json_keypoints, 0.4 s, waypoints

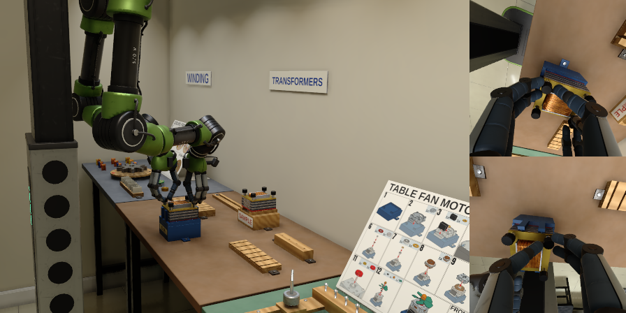R 303 -29 949, -4 -3 -100, 22 -98 2, 14, tips 0 -16 145, 12 14 147, -12 15 147. L 225 34 947, -1 -6 -100, 97 25 -2, 15, tips 0 18 145, 12 -14 146, -12 -15 147. Base. Camera -216 -1375 1340, 43 88 -17, 90 -44 2
{"right": {"points": [308.3, -26.0, 1068.8, 299.5, -13.0, 948.6, 306.8, -45.8, 949.3], "thumb": [0.0, -16.2, 145.1], "index": [11.5, 14.5, 147.0], "middle": [-11.5, 14.7, 146.7]}, "left": {"points": [225.7, 41.5, 1066.9, 241.9, 38.8, 946.8, 207.9, 30.1, 947.5], "thumb": [0.0, 17.6, 145.1], "index": [11.5, -14.0, 145.6], "middle": [-11.5, -15.1, 146.6]}, "base": [0.0, 0.0, 0.000]}

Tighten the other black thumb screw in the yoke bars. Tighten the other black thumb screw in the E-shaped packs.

{"right": {"points": [304.5, -23.3, 1069.6, 291.2, -22.2, 949.7, 311.6, -36.2, 949.9], "thumb": [0.0, -12.0, 146.1], "index": [11.5, 9.2, 147.0], "middle": [-11.5, 10.1, 146.7]}, "left": {"points": [219.8, 39.7, 1067.6, 232.0, 46.8, 947.7, 217.2, 23.5, 948.0], "thumb": [0.0, 13.6, 145.2], "index": [11.5, -11.2, 146.6], "middle": [-11.5, -10.5, 146.6]}, "base": [0.0, 0.1, 0.000]}
